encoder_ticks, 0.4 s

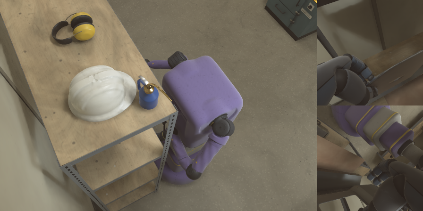R joints -33 15 40 104 -88 89 -26, 229 -396 931, 90 38 -22, -44 71 -54, 64, tips 17 0 106, 26 80 107, 7 80 107. L joints 53 25 -101 118 3 -74 113, 332 -7 953, 1 -37 -93, -100 2 -2, 0, tips 16 -33 105, 26 -46 106, 7 -46 106. Torso joints 492. Camera 702 576 2762, -26 -38 -89, -88 48 5
1676,2222,2505,3231,1044,3057,1757,64,17,0,106,26,80,107,7,80,107,2648,2333,898,3395,2085,1205,3336,0,16,-33,105,26,-46,106,7,-46,106,492

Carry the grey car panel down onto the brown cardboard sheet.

1637,2272,2489,3439,869,3038,1896,64,17,1,106,26,81,107,7,80,107,2649,2334,902,3393,2100,1208,3336,1,19,-67,85,26,-23,90,7,-32,99,491
